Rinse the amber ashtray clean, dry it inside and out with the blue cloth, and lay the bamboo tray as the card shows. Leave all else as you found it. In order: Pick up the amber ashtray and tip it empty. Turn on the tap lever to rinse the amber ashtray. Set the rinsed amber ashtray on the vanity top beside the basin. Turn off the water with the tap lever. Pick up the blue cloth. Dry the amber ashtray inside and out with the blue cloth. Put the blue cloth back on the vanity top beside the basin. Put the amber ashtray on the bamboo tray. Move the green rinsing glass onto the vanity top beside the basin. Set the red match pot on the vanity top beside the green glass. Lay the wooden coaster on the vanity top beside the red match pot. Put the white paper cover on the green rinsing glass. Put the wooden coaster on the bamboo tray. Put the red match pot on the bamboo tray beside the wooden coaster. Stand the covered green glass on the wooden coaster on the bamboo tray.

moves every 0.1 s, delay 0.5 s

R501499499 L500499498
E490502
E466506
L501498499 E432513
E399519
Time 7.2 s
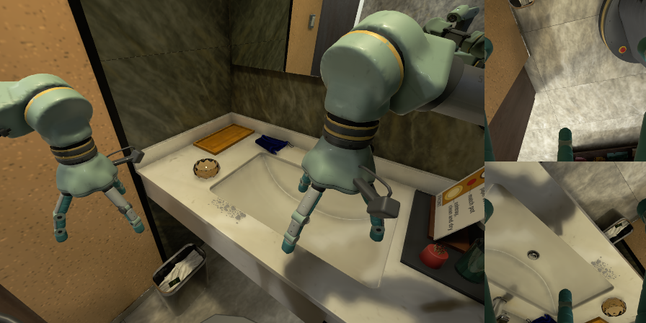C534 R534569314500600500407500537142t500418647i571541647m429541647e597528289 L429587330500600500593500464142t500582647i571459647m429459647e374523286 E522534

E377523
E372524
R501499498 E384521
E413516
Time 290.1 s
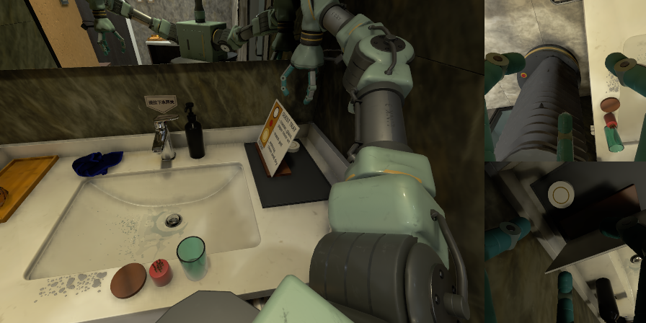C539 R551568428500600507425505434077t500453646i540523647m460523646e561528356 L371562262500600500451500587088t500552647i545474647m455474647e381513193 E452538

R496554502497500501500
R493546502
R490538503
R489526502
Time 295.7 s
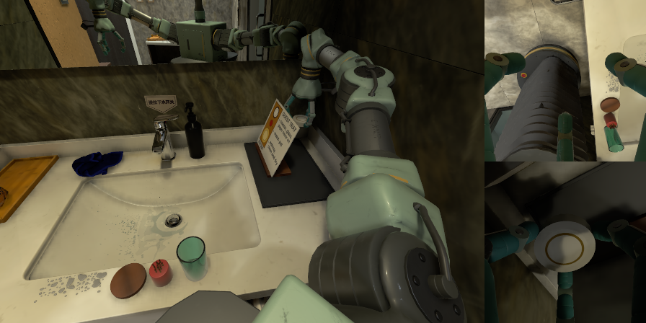C539 R554585430500600504428503431060t500462646i533519647m467519647e563537358 L371562262500600500451500587088t500552647i545474647m455474647e381513192 E452538

R441489468497493500500 L505503497500497500500i499500500
R437495466496493500500 L510508495500494500500
R435497465496493500500 L519516491500488500500
R435497465496493500500 L526524487500483500500
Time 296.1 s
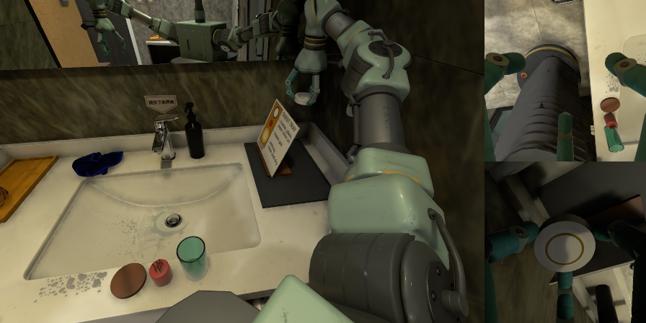C539 R549565426501600508429506430059t500462646i533519647m467519647e562527356 L371562262500600500451500587088t500552647i545474647m455474647e381513193 E452538

R437498462496492501500 L533529485500479500500
R439499460497491501500 L536532484500477500500
R442501456498490501500 L537532484500476500500
R444502453498489500500 L537532483500475499500
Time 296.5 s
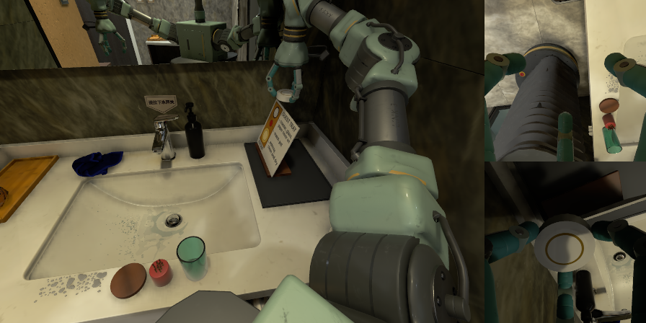C539 R529562416501600504434504425059t500462646i533519647m467519647e562525355 L374564261500600500446500584086t500551647i544474647m456475647e381514191 E452538

R447503450499488500500 L537532483500475499500
R449504448499487501500 L537533483500475499500
R451505446500487501500 L537533484500476500500
R452506445499487501500 L537533484500476500500
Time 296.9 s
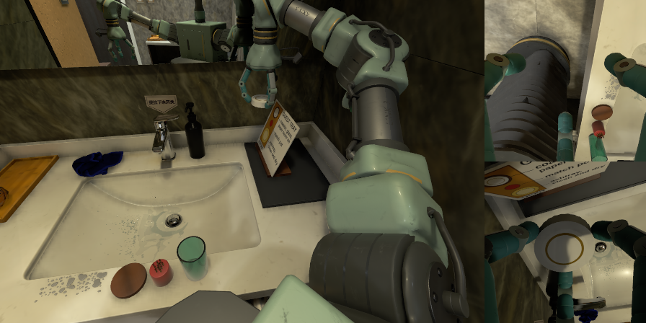C539 R509562404501600501442501419059t500462646i533519647m467519647e558524356 L385575257499600500428500569086t500551647i544474647m456475647e378520187 E452538

R452506446499487500500 L537532484500476500500
R452506446499487500500 L536532484500476500500
R452506446500487500500 L536532484500476499500
R452506445500487501500 L535531485500477499500
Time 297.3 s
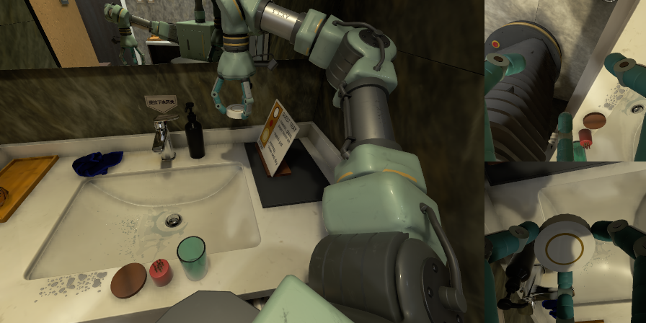C539 R492564388501600500454501411059t500462646i533519647m467519647e553525358 L397586252500600500412500547086t500551647i544474647m456475647e376527185 E452538

R452506445500487501500 L530526487500480499500
R452506445499487501500 L522519490500485500500
R452506446499487500500 L513510494
R452506446499487500500
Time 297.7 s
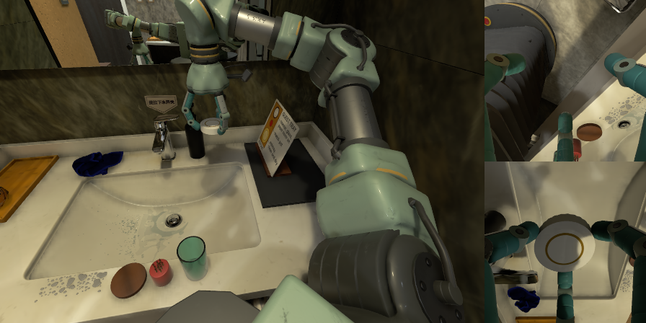C539 R477566370501600500467501406059t500462646i533519647m467519647e544525359 L408596248499600500402500522086t500551647i544474647m456475647e374534187 E452538

R452506446500487500500
R454506448500487501500
R462505456500490501500
R472503467499492501500
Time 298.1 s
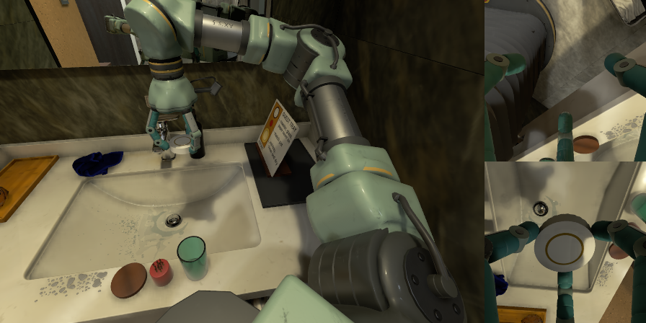C539 R461569353501600500481500402059t500462646i533519647m467519647e529524360 L417604244500600500400500503086t500551647i544474647m456475647e372539190 E452538

R485501481
R494500491
hold
hold
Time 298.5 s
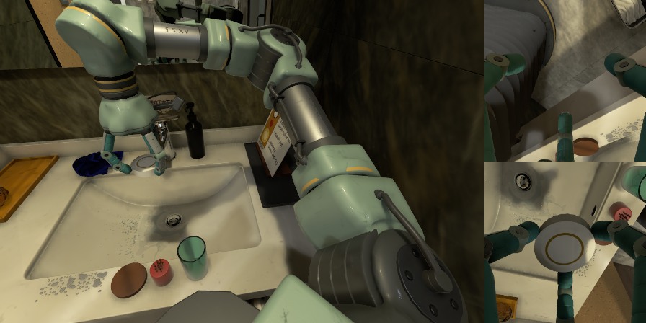C539 R447571336501600501495501400059t500462646i533519647m467519647e512524357 L417604244500600500400500503086t500551647i544474647m456475647e373540191 E452538

hold
hold
hold
R501499501
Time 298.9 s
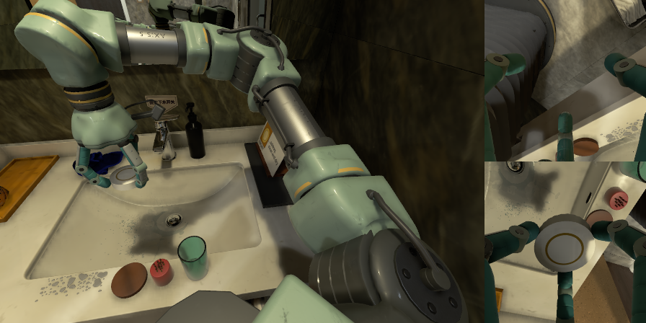C539 R442572332500600500499500400059t500462646i533519647m467519647e507524356 L417604244500600500400500503086t500551647i544474647m456475647e373540191 E452538

R502500502 L502499500
hold
hold
L501499500
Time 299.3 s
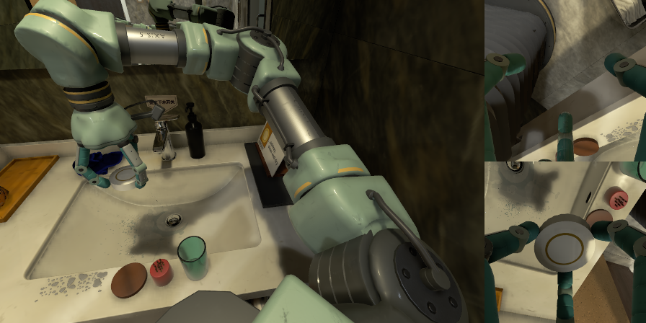C539 R442572331500600500499500400059t500462646i533519647m467519647e507525356 L417604244500600500400500503086t500551647i544474647m456475647e373540191 E452538

Ri494498498
hold
hold
B500501498
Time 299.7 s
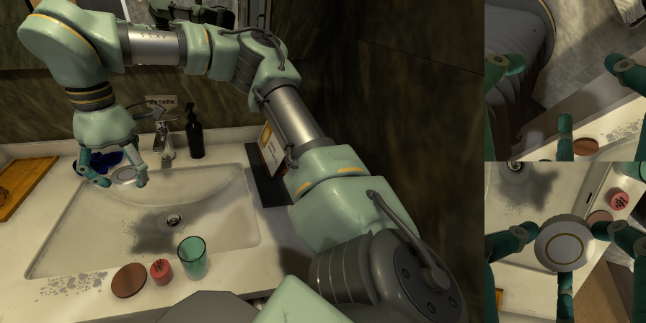C539 R443572332500600500499500400059t500462646i533519647m467519647e508525356 L417604244500600500400500503086t500551647i544474647m456475647e373540191 E452538

Ri495497499m506498498 B500503492
B500506485
B500509477
B499513470
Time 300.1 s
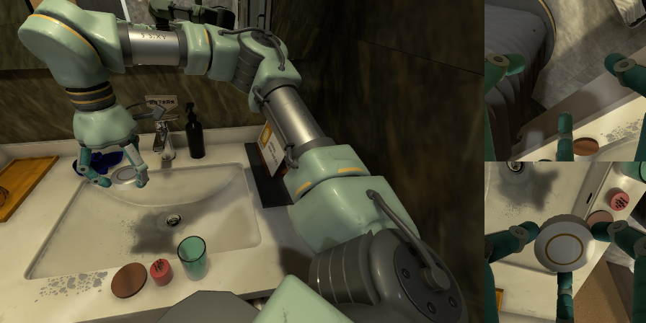C539 R443572332500600500499500400059t500462646i532519646m467518647e508525356 L417604244500600500400500503086t500551647i544474647m456475647e373540191 E452538

B499515463
B500518456
B500520450
R500499500 B500523443
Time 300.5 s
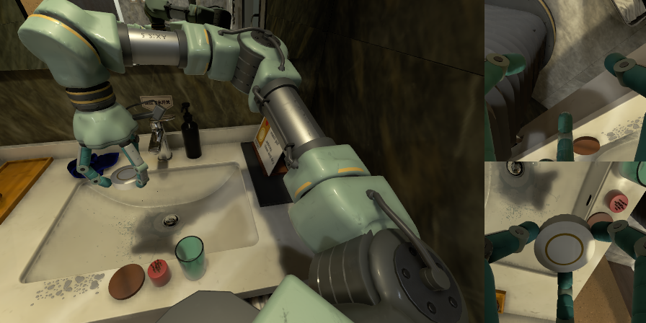C539 R443572332500600500499500400059t500462646i532519646m468519646e508525356 L417604244500600500400500503086t500551647i544474647m456475647e372540191 E452538

B500525438
B500527433
B500529429
B501531424
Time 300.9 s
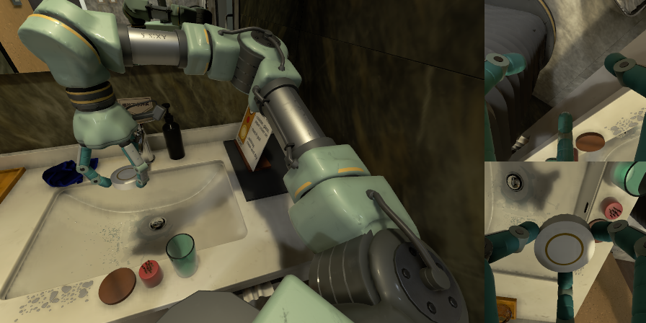C539 R442572332500600500499500400059t500462646i532519646m468519646e508525356 L417604244500600500400500503086t500551647i544474647m456475647e372540191 E452538

B501533421
B501533418
B501534415
B501535413
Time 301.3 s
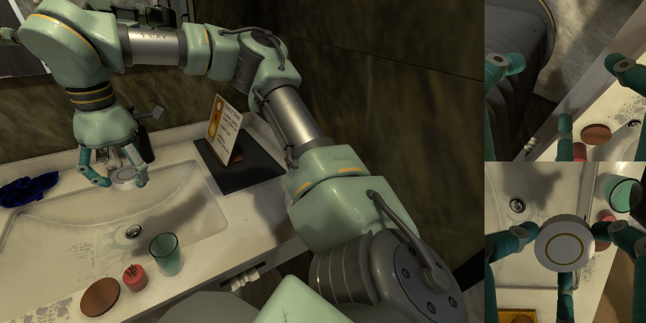C539 R442572332500600500499500400059t500462646i532519646m468519646e508525356 L417604244500600500400500503086t500551647i544474647m456475647e372540191 E452538

B501536413
B501535413
B501535413
B501535413
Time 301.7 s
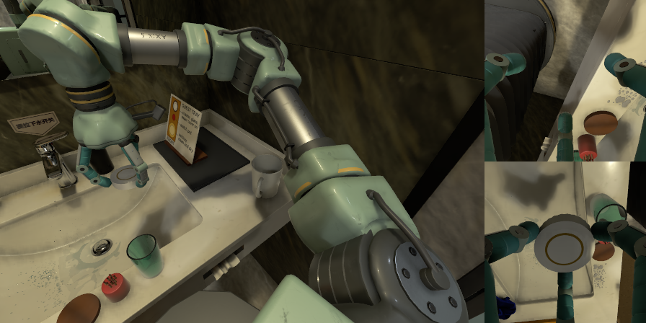C539 R442572332500600500499500400059t500462646i532519646m468519646e508525356 L417604244500600500400500503086t500551647i544474647m456475647e372540191 E452538

B501535415
B501533417
B500532420
B500531423
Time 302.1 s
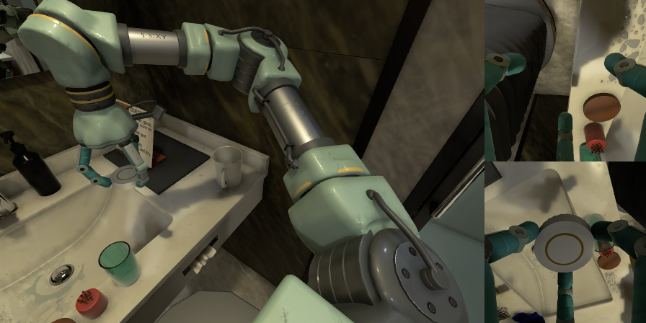C538 R442572332500600500499500400059t500462646i532519646m468519646e508525356 L417604244500600500400500503086t500551647i544474647m456475647e372540191 E452538

B500530428
B501528432
B500525437
B500523443
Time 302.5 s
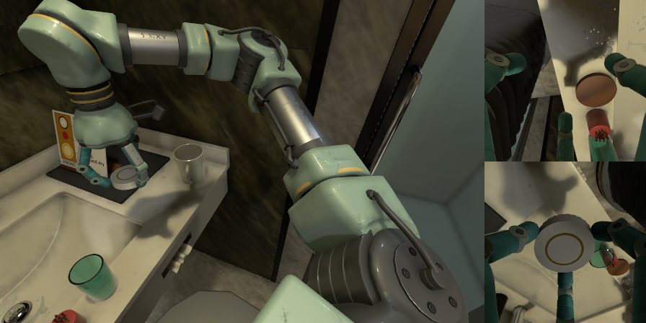C539 R442572332500600500499500400059t500462646i532519646m468519646e508525356 L417604244500600500400500503086t500551647i544474647m456475647e373540191 E452538

B500521449
B500519455
B500515461
B500512468
